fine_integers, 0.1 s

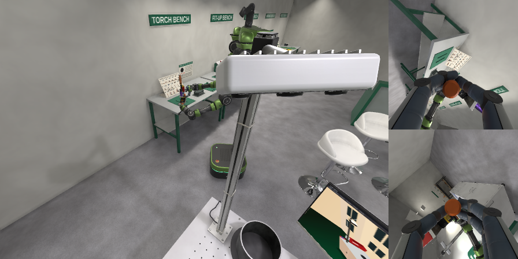R 604 -142 1053, 37 86 -34, -66 -2 -75, 14, tips 0 -17 145, 12 15 146, -12 14 146. L 605 144 1052, 38 -87 -33, 65 0 76, 4, tips 0 11 143, 12 0 143, -12 -19 144. Base. Camera 343 1638 1866, 6 -80 -59, -100 -9 1
60433,-14155,105267,-16684,9588,1596,1398,0,-1658,14458,1151,1505,14611,-1151,1394,14550,60497,14426,105155,16482,9586,-1522,396,0,1147,14290,1151,13,14271,-1151,-1930,14428,0,0,0

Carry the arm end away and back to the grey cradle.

60487,-14099,105387,-16693,9605,1563,0,0,963,13209,1151,-1786,12616,-1151,-677,13565,60555,14558,105263,16420,9613,-1532,0,0,-850,13263,1151,156,14170,-1152,1652,12429,-1092,-473,-118
